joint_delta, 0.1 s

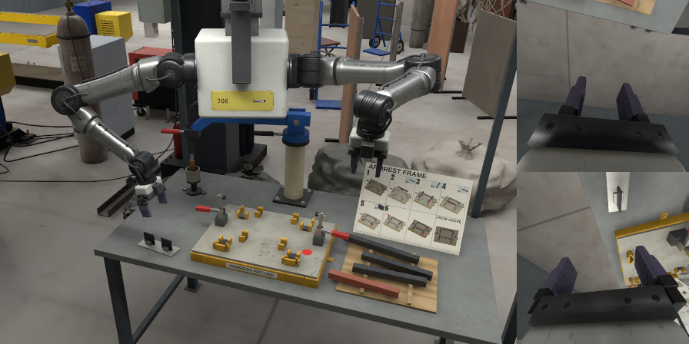R joints 0 79 -74 132 16 -44 11, 134 -322 238, 8 19 -98, -92 40 0, 94. L joints 106 56 -104 100 100 -92 24, 513 338 595, -8 3 -100, 31 95 0, 51. Torso joints 642. Base. Camera 1615 62 1157, -89 0 -46, -1 100 0

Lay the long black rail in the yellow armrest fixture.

L461544485531461516414500 B500500500
